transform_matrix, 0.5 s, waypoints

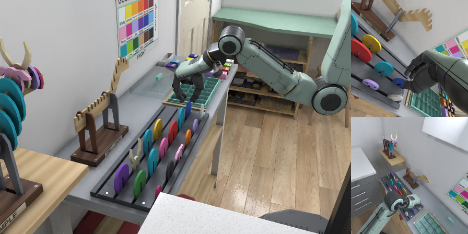R 545 4 78, 2 -20 -98, 99 -9 4, 15, tips 20 39 148, 31 73 150, 9 74 150, -13 48 79. Base. Camera 343 1002 580, 21 -84 -50, -97 -26 3
matrix: 0.101 0.995 0.021 0.545 0.975 -0.094 -0.203 0.004 -0.200 0.041 -0.979 0.078; gripper: 0.015; thumb: 0.020 0.039 0.148; index: 0.031 0.073 0.150; middle: 0.009 0.074 0.150; ring: -0.013 0.048 0.079
base: 0.000 0.000 0.000

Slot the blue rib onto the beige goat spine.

matrix: 0.106 0.994 0.024 0.544 0.973 -0.099 -0.210 0.003 -0.207 0.045 -0.977 0.055; gripper: 0.016; middle: 0.009 0.073 0.150
